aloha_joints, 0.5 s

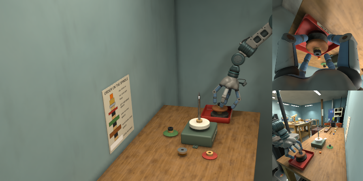R joints 74 -64 7 137 -17 22 -88, 439 -127 84, 26 22 -94, 4 97 24, 82, tips 0 -54 158, 54 0 158, 0 47 161, -48 0 161. Torso joints 589. Base. Camera 217 1485 724, 41 -86 -32, -91 -41 -8
[1.288, -1.112, 0.125, 2.384, -0.289, 0.387, -1.532, 0.51, 0.000, -0.054, 0.158, 0.054, 0.000, 0.158, 0.000, 0.047, 0.161, -0.048, 0.000, 0.161, 0.589, 0.000, 0.000, 0.000]

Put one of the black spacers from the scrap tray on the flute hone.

[1.287, -1.112, 0.125, 2.384, -0.289, 0.388, -1.531, 0.45, 0.000, -0.054, 0.158, 0.053, 0.000, 0.158, 0.000, 0.037, 0.161, -0.038, 0.000, 0.161, 0.589, 0.000, 0.000, 0.000]
